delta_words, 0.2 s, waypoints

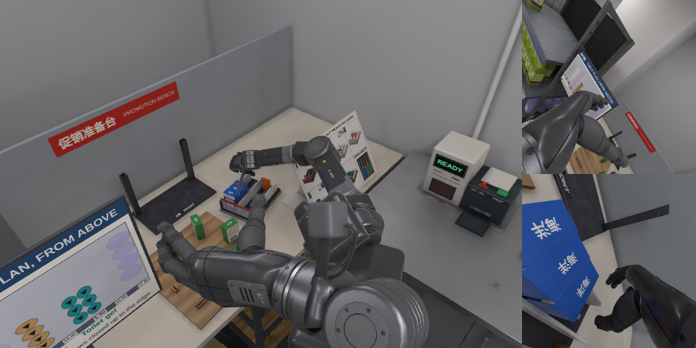R -130 1034 1229, 28 83 49, -87 0 50, 63, tips 15 8 124, 23 85 125, 7 86 126, -10 40 66, -22 39 59. L -77 331 311, -27 18 94, 95 -11 29, 96, tips 15 12 123, 21 -106 124, 4 -106 125, -13 -107 122, -28 -104 102. Base. Camera 1999, -4 65 76, 100 6 0

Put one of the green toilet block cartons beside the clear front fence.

R up 27 near 10 tipaway 0 close 8t500504500i500496500m500496500r500500500l500500500 L right 1 tipaway 0t500500500m500500500 B500499500
